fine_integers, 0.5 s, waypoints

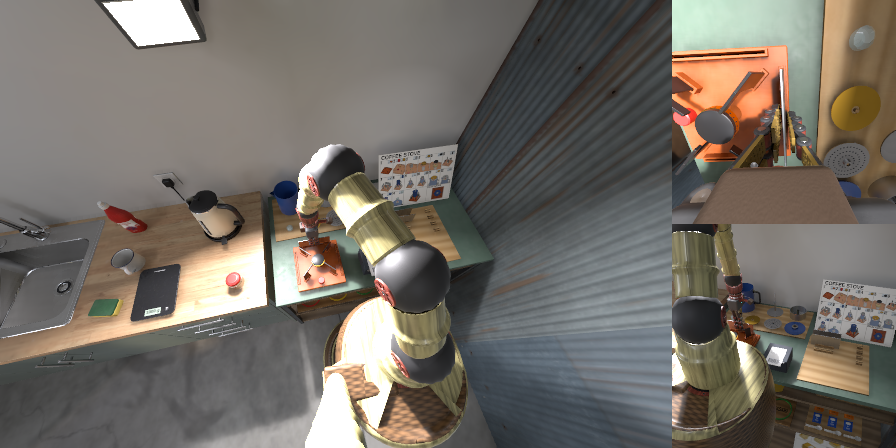R 520 239 929, -1 -1 -100, 100 10 -1, 11. Base. Camera 45 188 1899, 50 -6 -87, -11 -99 0
51974,23885,92861,-21077,-23248,158,1079,0,0,0

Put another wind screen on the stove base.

52019,23948,94397,-21094,-23266,173,1300,3,1,1
